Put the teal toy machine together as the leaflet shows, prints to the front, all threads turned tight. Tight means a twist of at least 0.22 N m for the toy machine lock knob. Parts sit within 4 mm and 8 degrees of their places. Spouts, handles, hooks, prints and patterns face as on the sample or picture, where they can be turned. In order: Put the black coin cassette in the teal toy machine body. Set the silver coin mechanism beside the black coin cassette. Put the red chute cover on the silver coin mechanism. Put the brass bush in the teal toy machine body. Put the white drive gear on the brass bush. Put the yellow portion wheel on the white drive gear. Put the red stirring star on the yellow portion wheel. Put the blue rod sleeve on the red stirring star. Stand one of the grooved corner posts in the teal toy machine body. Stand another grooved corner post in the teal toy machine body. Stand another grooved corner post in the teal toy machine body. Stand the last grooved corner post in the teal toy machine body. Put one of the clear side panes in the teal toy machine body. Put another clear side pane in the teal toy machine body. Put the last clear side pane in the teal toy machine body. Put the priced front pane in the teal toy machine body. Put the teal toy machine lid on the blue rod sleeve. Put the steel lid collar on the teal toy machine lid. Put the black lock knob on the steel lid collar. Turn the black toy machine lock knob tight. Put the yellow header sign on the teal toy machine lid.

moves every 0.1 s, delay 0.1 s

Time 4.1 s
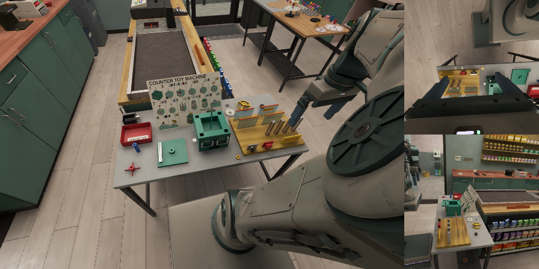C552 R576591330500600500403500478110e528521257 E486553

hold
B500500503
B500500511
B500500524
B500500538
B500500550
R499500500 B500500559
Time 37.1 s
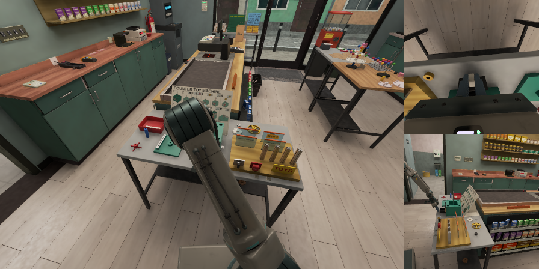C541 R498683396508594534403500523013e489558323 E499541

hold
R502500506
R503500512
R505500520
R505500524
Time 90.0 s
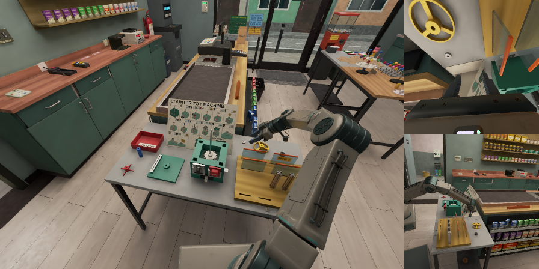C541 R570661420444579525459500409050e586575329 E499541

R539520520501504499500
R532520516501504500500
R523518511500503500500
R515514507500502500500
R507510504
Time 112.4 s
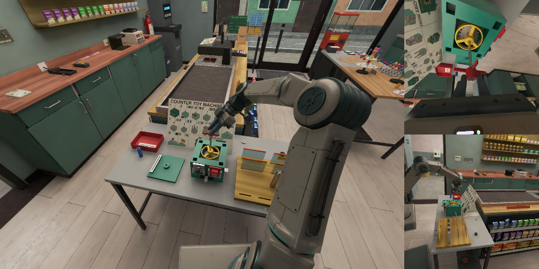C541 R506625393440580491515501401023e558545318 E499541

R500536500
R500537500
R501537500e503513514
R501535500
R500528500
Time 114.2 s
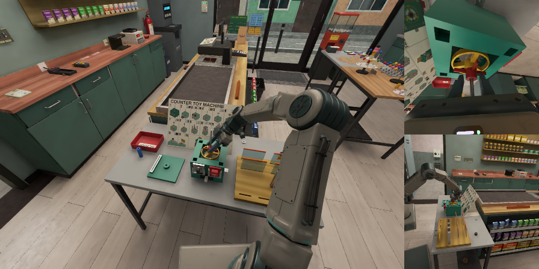C541 R506651393440579491515500401036e562555328 E499541

hold
R504495501
R508488501
R510478501500502499500
R506471500500503498500
R488468499500507496500
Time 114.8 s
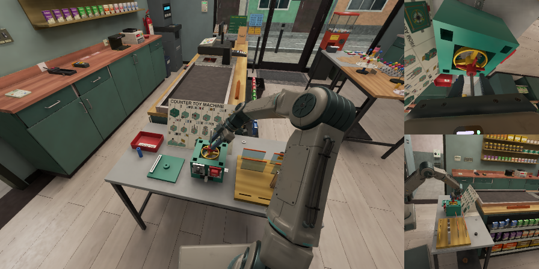C541 R509645393440580492514500401036e562553326 E499541

R470469498500510495506
R455475500501512494500
R451481504501512494500
R449490508500512494500
R449497510499512495500
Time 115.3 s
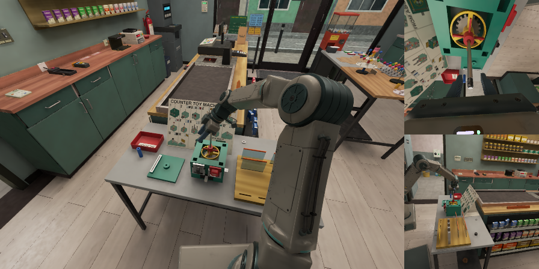C541 R491632394448585503496501400042e549543319 E499541

R449503511499512495500
R449506512500512496500
R449510512500512496500
R450513512500512496500
R450516512499512497500
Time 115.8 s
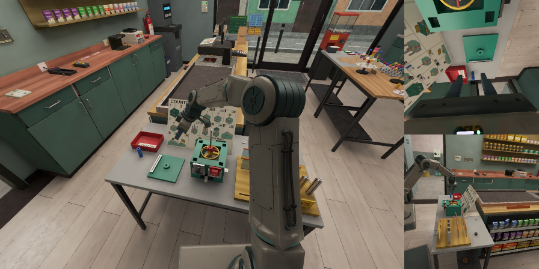C541 R466634400456589512475501403042e531544323 E499541

R451517513499512498500
R452518512499512498500
R452518512500511497500
R451518512500511497500
R451519512499511497500
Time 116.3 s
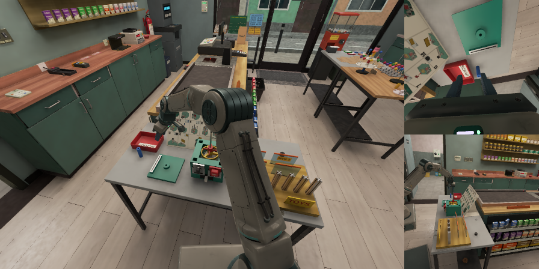C541 R441643407463591519456501410042e510553329 E499541

R452519513499512498500
R452519512499512498500
R453519512499511498500
R454520511499511498500
R459521511499510499500
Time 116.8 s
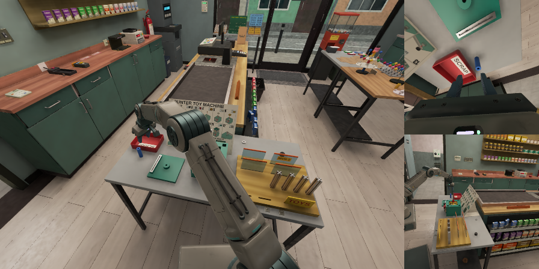C541 R417653414471593523439501420042e487571333 E499541

R466521509499508499500
R478519506500505499500
R487515504500503500500
R494509502
R498506501
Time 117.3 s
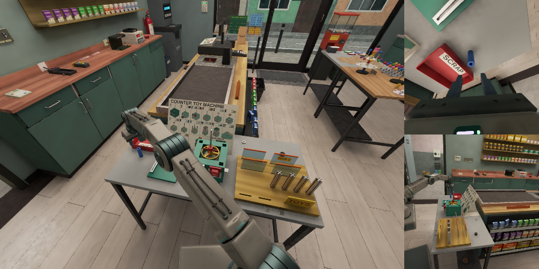C541 R403662417475594524431501427042e474595335 E499541

hold
R500501500
hold
hold
hold
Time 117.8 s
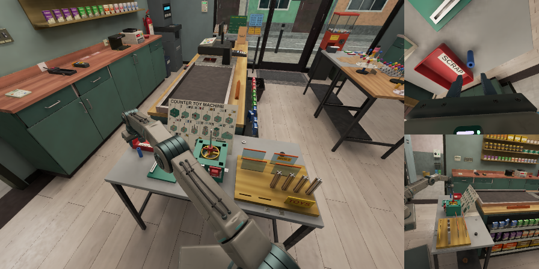C541 R403663417475594524431500427042e473597335 E499541

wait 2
R501505500
R501511500
R501518500
R500520500
R500521500
R501520499
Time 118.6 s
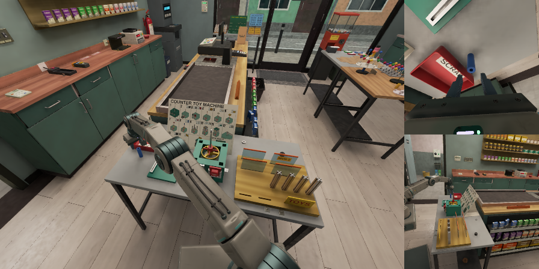C541 R403669417475594524431500427042e473599336 E499541

R501517499
R500512500501500499500
R500508500
R500505500500500500500
hold
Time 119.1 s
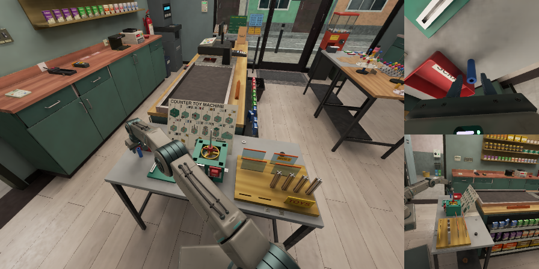C541 R403677417476594525431502427042e472603336 E499541

hold
hold
R500499500500500500460
R500499500500500500460
R500500500500500500472
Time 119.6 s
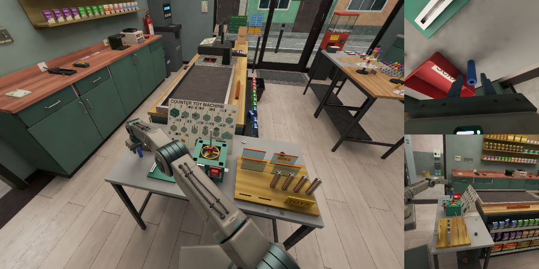C541 R403678417475594524431501427028e472603336 E499541

hold
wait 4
R502494499
R505487499500501500500
R513478498500503500500
R523472496500505500500
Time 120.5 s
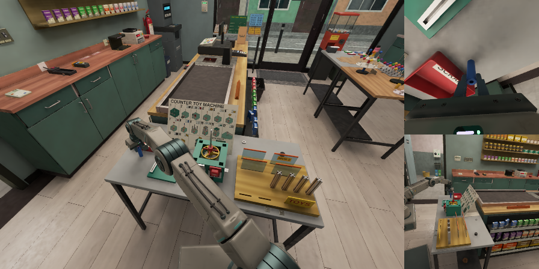C541 R404675417476594525431501428021e473600336 E499541

R534466494500507500500
R542464492500509500500
R547464491500510500500
R548465491499510500500
R549465491499510499500
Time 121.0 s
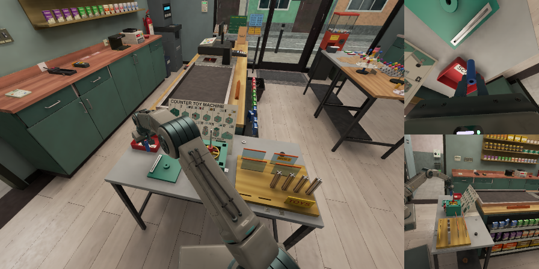C541 R421660413478593528422501437019e482573331 E499541

R549466491499511499500
R548466491500511500500
R548466491500511500500
R549466491499510499500
R549465491499510499500
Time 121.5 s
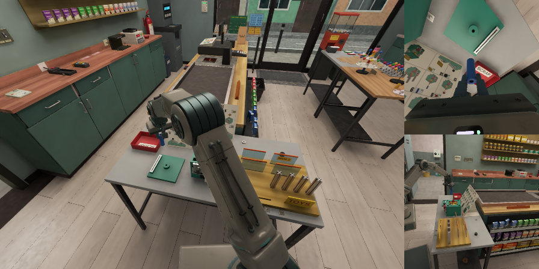C541 R446642409484593532412500453020e495551320 E499541

R548465491500510500500
R548466491500511500500
R548466491500511500500
R548466491499510499500
R549466491499510499500
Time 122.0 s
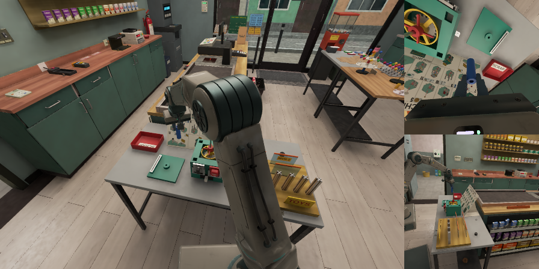C541 R470625403489594534405500470020e507538308 E499541

R549466491500511500500
R549466491500511500500
R548467490500510500500
R544473492499509499500
R537480493500508500500
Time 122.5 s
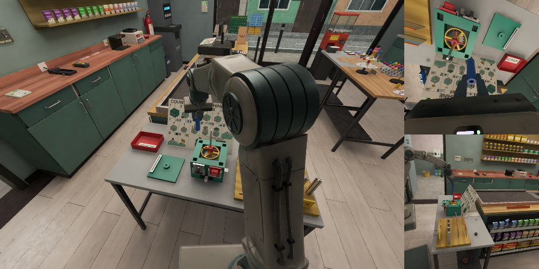C541 R495608398496594535401500488020e518530296 E499541

R528489495500506500500
R520496496500504500500
R511501498
R505503499500501500500
R501503499500501500500
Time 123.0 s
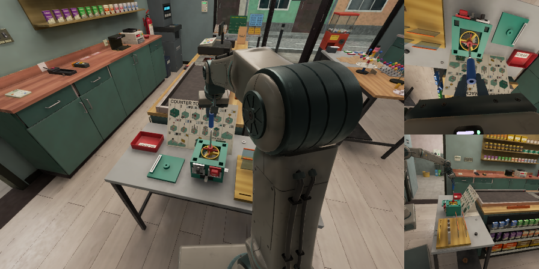C541 R508602395499594535400500497020e522528290 E499541

R500501500
hold
hold
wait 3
R500501500
R500504500501500500500
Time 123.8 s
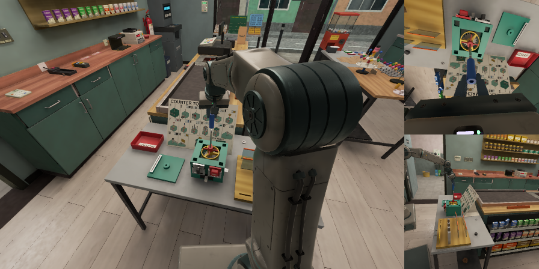C541 R508603395499594535400500498020e522528291 E499541

R500506500
R500506500502500500500
R501506500502500500500
R501506500502500500500
R500505500502500500500
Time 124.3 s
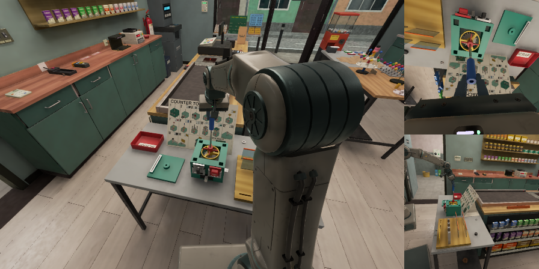C541 R508606395499593537400500498020e522527290 E499541

R500506500
R500506500
R501506500
R500506500
R500506500
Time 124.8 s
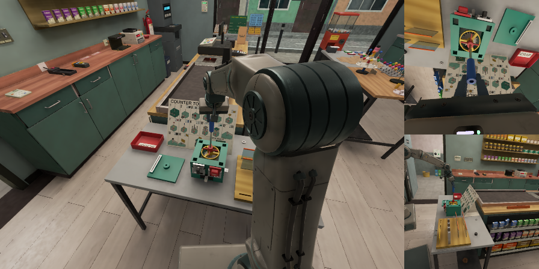C541 R508609395499592539400500498020e522527290 E499541

R500506500
R500506500
R500506500
R500505500
hold
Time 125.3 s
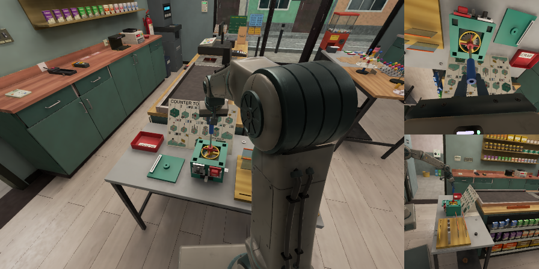C541 R508612396499592539400500498020e522528291 E499541

hold
hold
R500506500
R501513500
R501521500e493504506
R500525500
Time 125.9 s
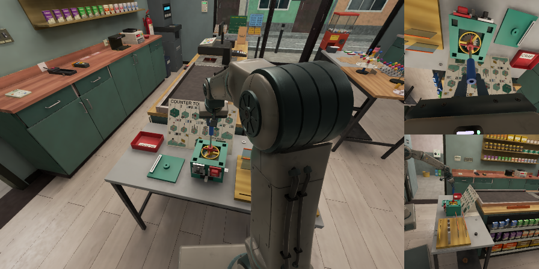C541 R508615396499592539400500498020e521528292 E499541

R500528500
R500528500
R500528500
R500527500
R500522500
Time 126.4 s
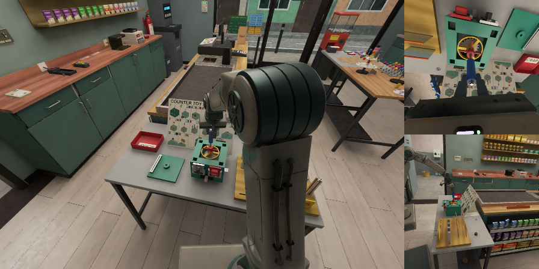C541 R508628396499592539400500498020e518530297 E499541

R501516500
R501509500
R500506500
hold
hold
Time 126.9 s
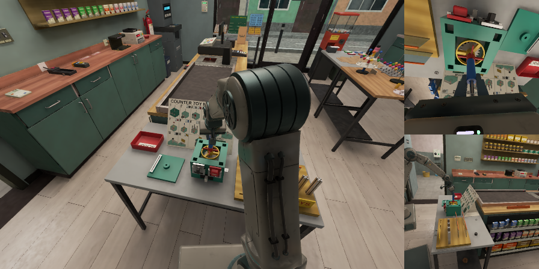C541 R508635396499592539400500498020e517532301 E499541

hold
R500500500
hold
hold
hold
R500500500500500500513
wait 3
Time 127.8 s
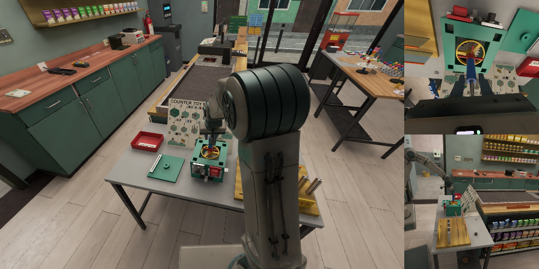C541 R508635396499592539400500498033e517532300 E499541

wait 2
R500494500
R500487499
R500478493499500500500
R503476485498501500500
R514484474496502500500
R528497466494504500506
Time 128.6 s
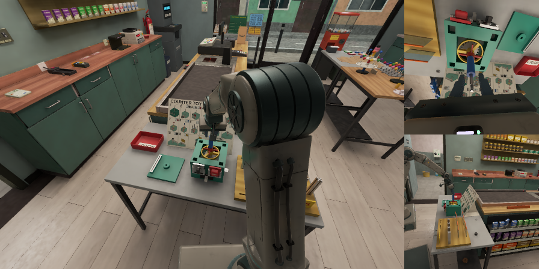C541 R508628393499593538400500498033e519530295 E499541

R540507468492504500500
R546511474492505500500
R550513480493505500500
R551512481493505500500
R551512482493504500500
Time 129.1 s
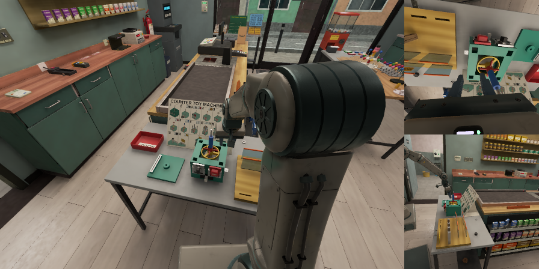C541 R527630378501596527400500505039e526527288 E499541

R551512483493504500500
R551513483493505500500
R551513483493505500500
R550513483493505501500
R550513483493505501500
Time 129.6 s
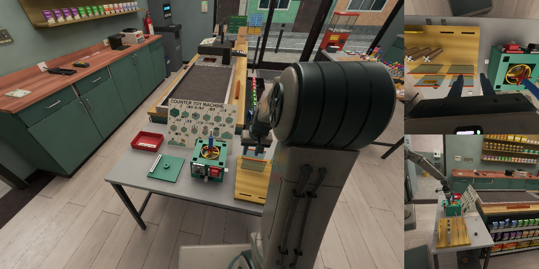C541 R553637369502599515401500513039e531527292 E499541

R550513483494505501500
R549514484494504500500
R543516486495504500500
R536517488495503501500
R525516492497502501500
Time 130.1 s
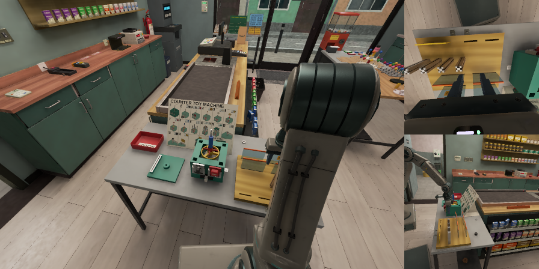C541 R577644360501600504402500521039e538531301 E499541

R516514495498501500500
R506510498
R502506499
hold
hold
